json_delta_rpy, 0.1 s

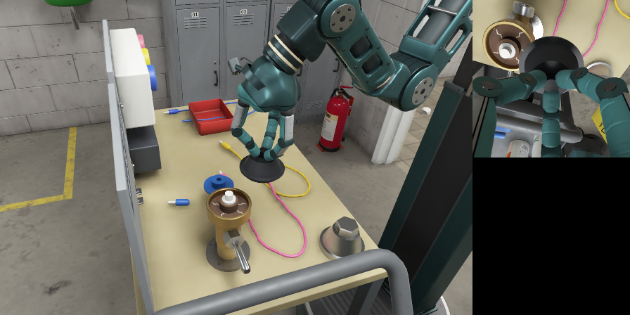R 541 27 239, 1 0 -100, -97 26 -1, 11, tips 0 -14 151, 12 7 152, -11 6 152. Camera 781 454 583, -32 -73 -60, -92 39 3

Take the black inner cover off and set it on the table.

{"arm": {"position": {"x": -13.8, "y": -2.8, "z": -17.6}, "grip": 0.00}}
